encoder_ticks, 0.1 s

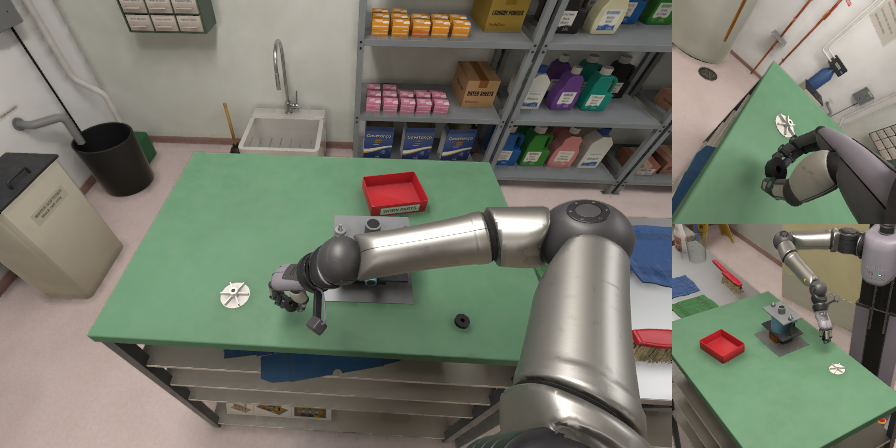R joints 96 58 65 124 -119 -39 34, 438 -66 54, 0 0 -100, 71 70 0, 21, tips 13 21 105, 20 54 106, 5 54 105, -8 36 47. Torso joints 825. Base. Head -22 48. Camera 124 -31 616, 62 -25 -74, -38 -93 0
3143,2711,2793,3457,697,1601,2433,21,13,21,105,20,54,106,5,54,105,-8,36,47,825,0,0,2048,1797,2593

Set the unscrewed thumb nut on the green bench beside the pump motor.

3072,2693,2793,3456,518,1580,2624,6,14,35,100,19,45,103,5,48,103,-8,36,47,822,0,0,2048,1797,2594
